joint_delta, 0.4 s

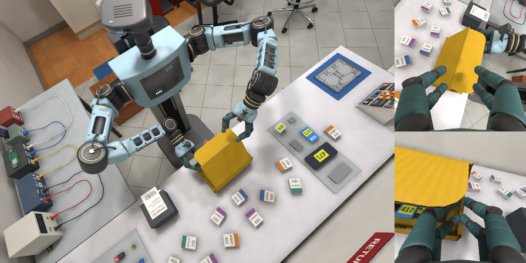R joints 103 39 -123 137 -163 83 12, 483 -108 112, 88 3 -48, 13 -98 18, 1, tips 18 -7 130, 19 10 131, -19 6 132, -19 -7 131. L joints 106 47 -92 96 -56 68 -112, 496 71 240, 4 -60 -80, -94 -30 17, 48, tips 19 32 131, 19 -32 131, -19 -32 131, -19 32 131. Torso joints 676. Base. Camera 741 -168 962, -42 17 -89, 59 79 -13

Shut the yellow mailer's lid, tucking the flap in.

R499500499500498499501499t500501500i501495498m500495498r500505498 L443272524278562546377500i500499500m500500500r500501500 B500500500
